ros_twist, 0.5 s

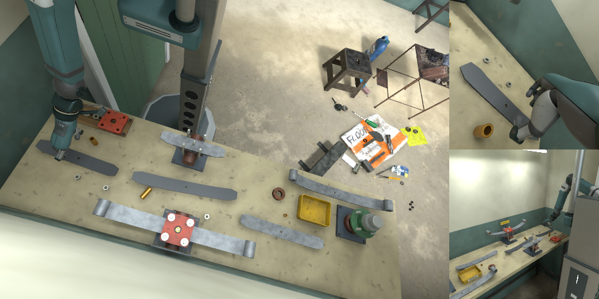R 196 548 75, 13 -1 -99, 8 100 0, 31, tips 16 15 107, 16 79 109, 6 43 74. Base. Camera -220 743 866, -10 -41 -91, -95 -24 21

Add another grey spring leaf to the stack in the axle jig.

twist: {linear: {x: 0.003, y: 0.028, z: -0.067}, angular: {x: 0.00, y: 0.00, z: 0.00}}
gripper: {position: 0.031}
thumb: {thumb_x: 0.000, thumb_y: 0.000, thumb_z: 0.000}
index: {index_x: 0.000, index_y: 0.000, index_z: 0.000}
middle: {middle_x: 0.000, middle_y: 0.000, middle_z: 0.000}
cmd_vel: {linear: {x: 0.000, y: 0.000}, angular: {z: 0.000}}
